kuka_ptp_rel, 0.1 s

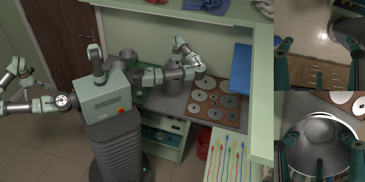R joints 93 112 -87 112 -129 118 11, 213 -595 221, 0 0 -100, -64 77 0, 111, tips 0 -66 147, 53 32 148, -54 33 148. L joints 117 80 -88 132 -118 137 -86, 294 368 333, 0 0 -100, 0 -100 0, 142, tips 0 82 147, 71 -41 147, -71 -41 147. Torso joints 427. Base. Camera -833 151 1351, 62 -26 -74, -42 -91 -3

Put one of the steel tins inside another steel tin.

R: PTP_REL {A1 0.42, A2 0.07, A3 -2.12, A4 0.00, A5 0.34, A6 -2.22, A7 1.12}
R: GRIP(142.1)
